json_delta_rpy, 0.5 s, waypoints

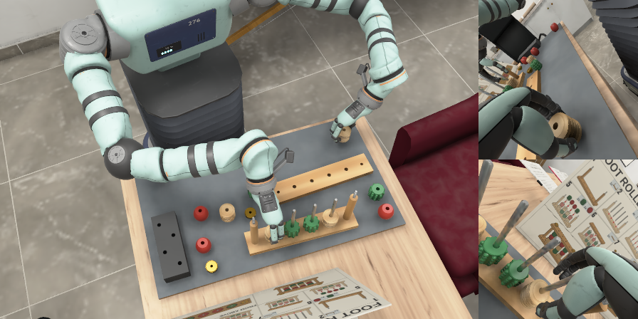R 639 -5 93, -1 -1 -100, 98 -20 0, 45, tips 12 11 105, 18 68 105, 3 69 106. L 471 298 41, -1 0 -100, -16 99 0, 30, tips 13 -18 104, 18 -60 105, 3 -61 105. Camera 990 -202 1077, -47 18 -86, 43 90 -5

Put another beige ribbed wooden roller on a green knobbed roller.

{"right": {"position": {"x": -21.2, "y": -58.9, "z": 59.9}, "rotation": {"roll": 0.5, "pitch": -0.5, "yaw": -2.9}, "grip": 0.57, "thumb": {"thumb_x": 0.6, "thumb_y": -0.7, "thumb_z": 0.0}, "index": {"index_x": 0.0, "index_y": 0.4, "index_z": 0.0}, "middle": {"middle_x": 0.0, "middle_y": 0.3, "middle_z": 0.0}}, "left": {"position": {"x": 61.4, "y": -70.0, "z": 60.7}, "rotation": {"roll": 0.3, "pitch": -0.2, "yaw": 16.0}, "grip": 0.20, "thumb": {"thumb_x": 1.1, "thumb_y": -12.9, "thumb_z": -2.9}, "index": {"index_x": -0.6, "index_y": 9.4, "index_z": -2.0}, "middle": {"middle_x": 0.3, "middle_y": 5.3, "middle_z": -1.8}}}
